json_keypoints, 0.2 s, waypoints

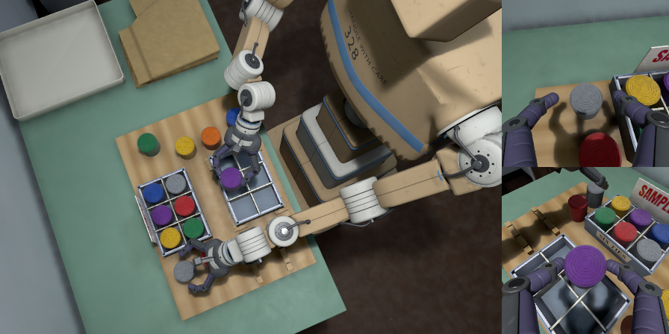R 443 24 150, 53 46 -71, 66 -75 0, 50, tips 0 -34 146, 0 33 146. L 650 185 108, 74 -11 -67, -15 -99 0, 70, tips 0 44 146, 0 -43 147. Base. Camera 510 270 1315, -10 -20 -97, -89 45 0
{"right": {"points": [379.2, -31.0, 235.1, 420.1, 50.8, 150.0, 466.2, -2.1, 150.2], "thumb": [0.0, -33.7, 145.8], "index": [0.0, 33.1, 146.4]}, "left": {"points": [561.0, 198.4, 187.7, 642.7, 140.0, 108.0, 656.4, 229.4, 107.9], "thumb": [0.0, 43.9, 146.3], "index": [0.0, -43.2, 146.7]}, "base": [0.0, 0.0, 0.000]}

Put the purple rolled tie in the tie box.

{"right": {"points": [375.4, -25.3, 230.4, 421.2, 51.5, 145.7, 457.6, 9.8, 145.7], "thumb": [0.0, -19.4, 142.9], "index": [0.0, 12.1, 141.5]}, "left": {"points": [561.1, 198.3, 187.7, 642.6, 139.7, 107.9, 656.5, 229.5, 107.9], "thumb": [0.0, 43.6, 146.3]}, "base": [0.0, -0.1, 0.000]}
